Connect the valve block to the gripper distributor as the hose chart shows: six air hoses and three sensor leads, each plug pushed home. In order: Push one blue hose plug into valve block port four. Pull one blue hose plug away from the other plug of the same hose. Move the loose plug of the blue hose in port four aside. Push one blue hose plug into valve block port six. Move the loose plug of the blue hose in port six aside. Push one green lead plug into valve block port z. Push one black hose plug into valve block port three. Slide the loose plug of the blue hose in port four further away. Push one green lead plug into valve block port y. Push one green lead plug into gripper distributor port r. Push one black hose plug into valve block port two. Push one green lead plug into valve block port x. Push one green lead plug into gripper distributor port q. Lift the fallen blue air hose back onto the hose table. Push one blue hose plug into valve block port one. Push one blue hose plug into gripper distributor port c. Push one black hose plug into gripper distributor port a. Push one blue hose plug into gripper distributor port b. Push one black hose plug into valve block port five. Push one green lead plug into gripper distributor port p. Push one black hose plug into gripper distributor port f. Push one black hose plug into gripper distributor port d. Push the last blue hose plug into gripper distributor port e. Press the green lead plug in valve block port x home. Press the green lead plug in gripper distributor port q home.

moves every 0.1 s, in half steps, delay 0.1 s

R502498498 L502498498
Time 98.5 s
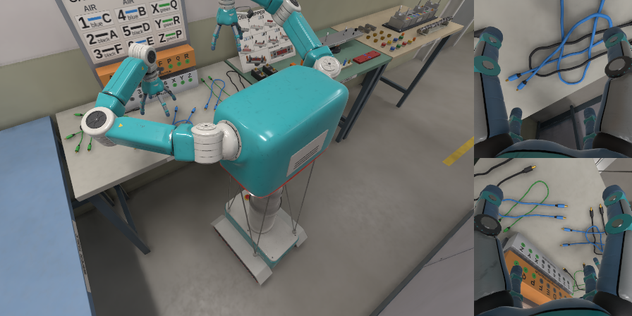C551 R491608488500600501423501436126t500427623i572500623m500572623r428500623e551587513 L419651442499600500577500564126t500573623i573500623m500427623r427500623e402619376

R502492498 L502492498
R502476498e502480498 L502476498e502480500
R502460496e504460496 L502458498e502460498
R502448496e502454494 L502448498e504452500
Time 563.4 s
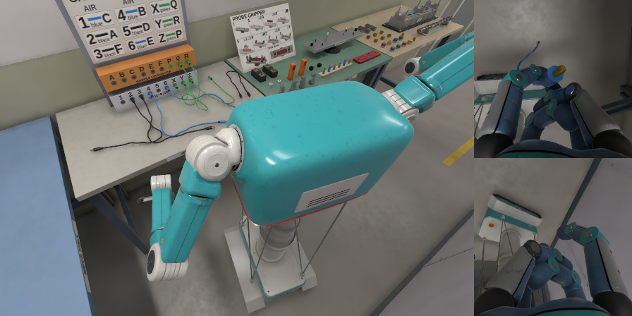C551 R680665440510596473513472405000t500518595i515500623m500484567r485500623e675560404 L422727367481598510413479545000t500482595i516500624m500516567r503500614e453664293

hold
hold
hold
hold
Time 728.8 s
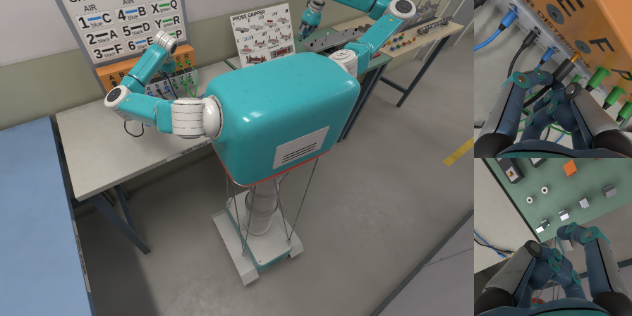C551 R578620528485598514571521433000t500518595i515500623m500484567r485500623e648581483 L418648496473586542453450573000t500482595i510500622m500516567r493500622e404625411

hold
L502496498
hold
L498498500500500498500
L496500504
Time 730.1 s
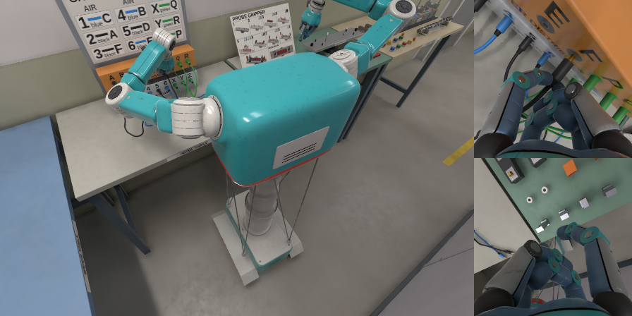C551 R578620528485598514571521433000t500518595i515500623m500484567r485500623e648581483 L416647498474587542453451573000t500482595i510500622m500516567r493500622e404623413

hold
hold
hold
L494498506
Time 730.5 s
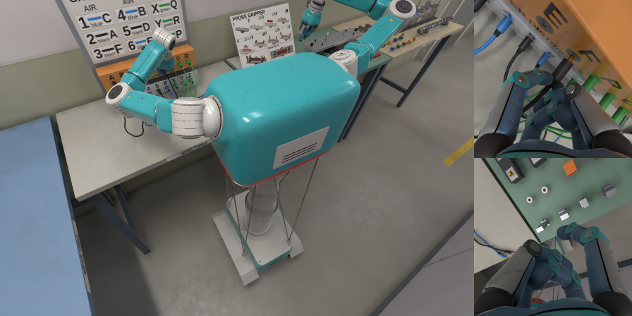C551 R578620528485598514571521433000t500518595i515500623m500484567r485500623e648581483 L416647499474587542453451573000t500482595i510500622m500516567r493500622e405623414

L491498513
L491498515
L489496515
L489498515
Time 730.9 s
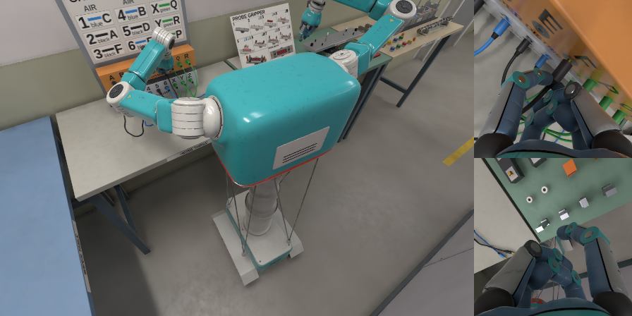C551 R578619528485598514571521433000t500518595i515500623m500484567r485500623e648581483 L415647500474587541453451573000t500482595i510500622m500516567r493500622e405623415

L489498515
hold
L493498511
L496498504
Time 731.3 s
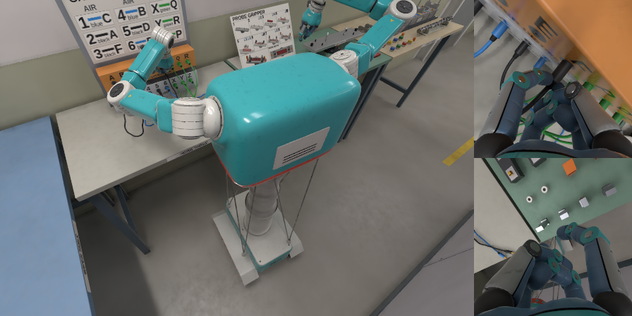C551 R578619527485598514571521433000t500518595i515500623m500484566r485500623e648581483 L415647501474587541453451574000t500482595i510500622m500516567r493500621e406622415

L500498498
L502500496
L504498494
L504498494
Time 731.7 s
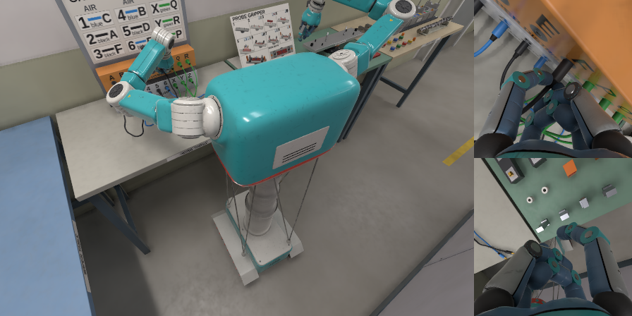C551 R578620528485598514571521433000t500518595i515500623m500484567r485500623e648581483 L415647500473587542453450573000t500482595i510500622m500516567r493500622e405623414

hold
hold
hold
Li507500500r493500500
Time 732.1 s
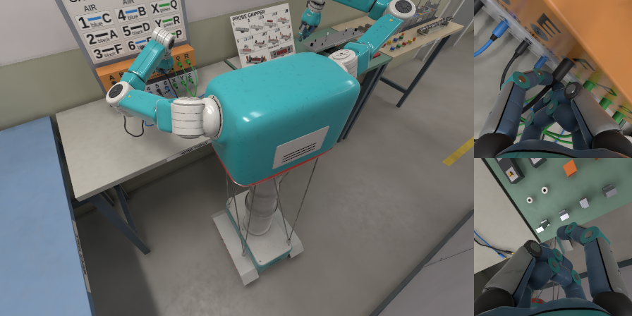C551 R578620528485598514571521433000t500518595i515500623m500484567r485500623e648581483 L415647500473587542453450573000t500482595i509500622m500516567r493500622e405623414

hold
Li507500500r493500500
Li507500500r492500500
Li502500501r496500501
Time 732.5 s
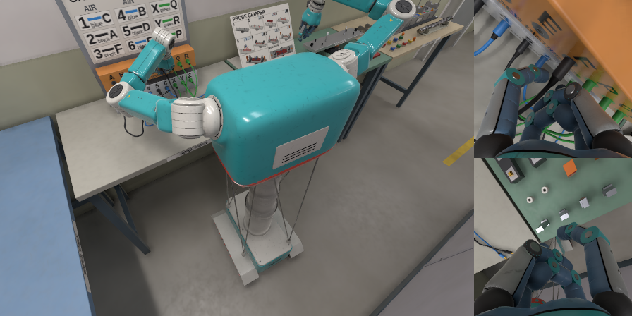C551 R578620528485598514571521433000t500518595i515500623m500484567r485500623e648581483 L415647500473587542453450573000t500482595i516500621m500516567r486500621e405623414

Li499500501r499500501
hold
Li498500501r502500501
hold
